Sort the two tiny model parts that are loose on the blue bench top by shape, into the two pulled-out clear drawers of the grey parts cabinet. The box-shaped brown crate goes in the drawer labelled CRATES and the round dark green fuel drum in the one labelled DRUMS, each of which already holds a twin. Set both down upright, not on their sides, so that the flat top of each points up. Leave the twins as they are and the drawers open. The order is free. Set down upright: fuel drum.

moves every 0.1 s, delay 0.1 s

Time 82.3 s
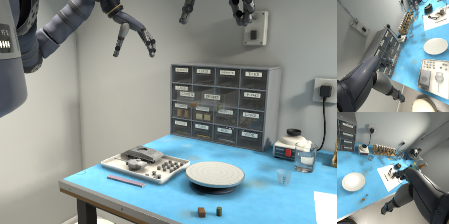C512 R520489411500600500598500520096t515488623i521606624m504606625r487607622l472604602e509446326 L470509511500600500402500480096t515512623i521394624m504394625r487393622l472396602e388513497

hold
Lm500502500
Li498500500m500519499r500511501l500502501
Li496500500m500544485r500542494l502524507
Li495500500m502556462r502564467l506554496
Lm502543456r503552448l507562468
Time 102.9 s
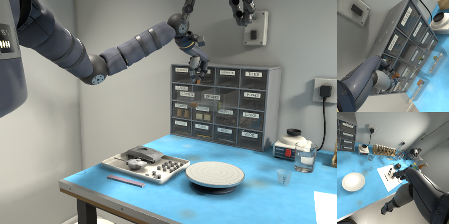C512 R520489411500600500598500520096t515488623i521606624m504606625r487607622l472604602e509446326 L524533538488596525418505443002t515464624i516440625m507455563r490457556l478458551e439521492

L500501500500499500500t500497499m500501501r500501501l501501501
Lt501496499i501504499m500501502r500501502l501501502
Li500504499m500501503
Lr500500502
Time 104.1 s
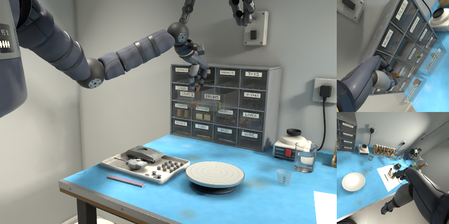C512 R520489411500600500598500520096t515488623i521606624m504606625r487607622l472604602e509446326 L523543538488596524419505442002t515465624i516440625m507456566r490458559l479459553e437525491

L500525500
L500519500
L500511500
L500505499
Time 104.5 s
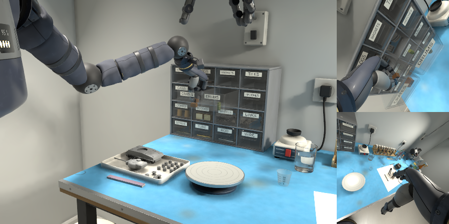C512 R520489411500600500598500520096t515488623i521606624m504606625r487607622l472604602e509446326 L523551538488596524419505442002t515465624i516440625m507456566r490458559l479459553e436528489

L500502499
Lt500497499i500503499m500500501l500500501
Lt500499500i500501500l500500501
Lt500501500i500499500m500500499l500500499
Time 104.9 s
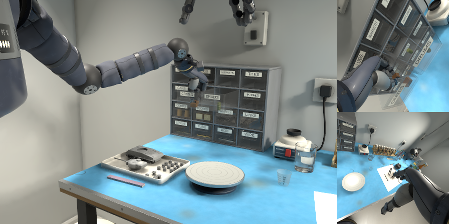C512 R520489411500600500598500520096t515488623i521606624m504606625r487607622l472604602e509446326 L523552538488596525419505442003t515465624i516439625m507456566r490458559l478459554e435528489

Lt500502500i500498500m500500499l500500499
Lt500503500i500498500
Li500498500
Lt500503500i500499500m500500502r500500502l500500502
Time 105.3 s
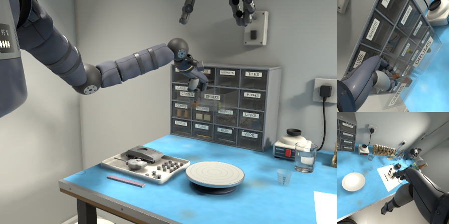C512 R520489411500600500598500520096t515488623i521606624m504606625r487607622l472604602e509446326 L523552538488596525419505442007t515468624i516437625m507456566r490458559l478459553e435528489

Lr500502503l501501504
L500500500m500502504r500502504
Lm500502504r500502503l500500503
Lm500502504r500501503l500500502
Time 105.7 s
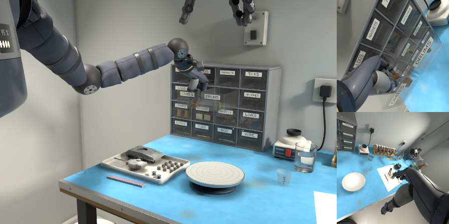C512 R520489411500600500598500520096t515488623i521606624m504606625r487607622l472604602e509446326 L523552538488596525419505442008t515470624i516437625m507458569r490460563l479460557e435528489

Li499500500m499500502r500500502
Lm499500502r500500502l500500501
L500499500l500500501
L500496500m500499502
L499491500
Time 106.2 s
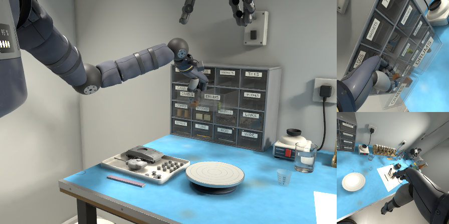C512 R520489411500600500598500520096t515488623i521606624m504606625r487607622l472604602e509446326 L523551538488596525419505442008t515470624i515436625m506458572r490460566l478460559e436528489

L499483500l501501501
L500475500m500499501
L500469500m500499501
L499465499
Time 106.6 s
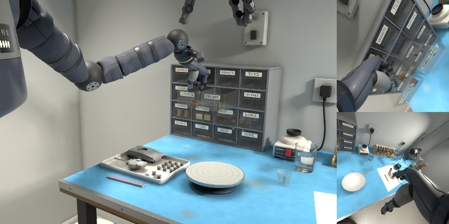C512 R520489411500600500598500520096t515488623i521606624m504606625r487607622l472604602e509446326 L523541538488596525419505442008t515470624i515436625m506457574r490460566l479461560e437524491

L497465496e503485508
L493468492t500505500i500495500e499488507
L486474483t500511500i500489500
L479478475
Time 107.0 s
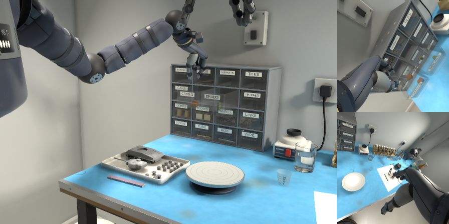C512 R520489411500600500598500520096t515488623i521606624m504606625r487607622l472604602e509446326 L520527534488596525419505442015t515474624i515432625m506456574r490460566l479461560e437520494

L474484468499500500500
L471488464
L472491465
L475493470
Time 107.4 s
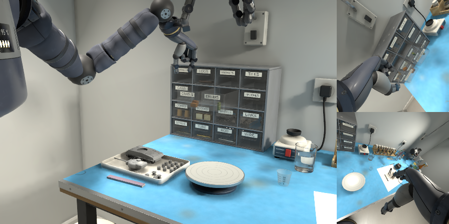C512 R520489411500600500598500520096t515488623i521606624m504606625r487607622l472604602e509446326 L508521519489596525419506442025t515481624i515426625m506456574r490460566l479461560e428522495

L482495479
L490498487
L496500494
L499500498
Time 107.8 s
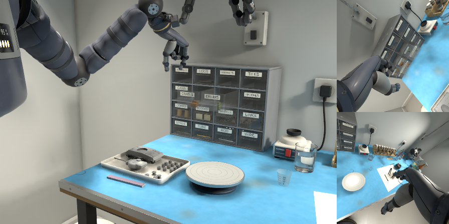C512 R520489411500600500598500520096t515488623i521606624m504606625r487607622l472604602e509446326 L503520513489596524419505442025t515481624i515425625m506456574r490460566l479461560e425523495

hold
hold
hold
hold
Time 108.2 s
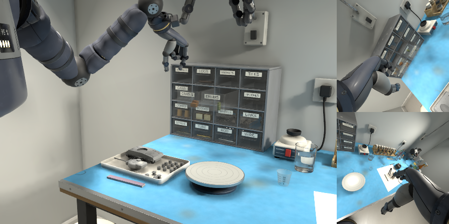C512 R520489411500600500598500520096t515488623i521606624m504606625r487607622l472604602e509446326 L503520513488596524419505442025t515481624i515425625m506456574r490460566l479461560e426523495

hold
hold
hold
hold
